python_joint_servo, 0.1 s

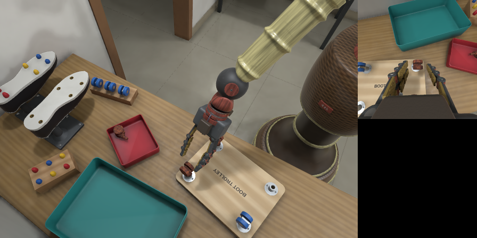R joints 11 30 33 75 45 17 -64, 802 -88 139, 51 12 -85, 22 -98 0, 56. Torso joints 267. Base. Camera 987 147 881, -26 -44 -86, -83 56 -3
arm.servo_j([0.190, 0.516, 0.578, 1.314, 0.785, 0.302, -1.118])
arm.gripper.move(0.056)
torso.move(0.267)
base.move(0.000, 0.000, 0.000)

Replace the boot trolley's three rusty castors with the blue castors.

arm.servo_j([0.189, 0.536, 0.585, 1.292, 0.796, 0.298, -1.129])
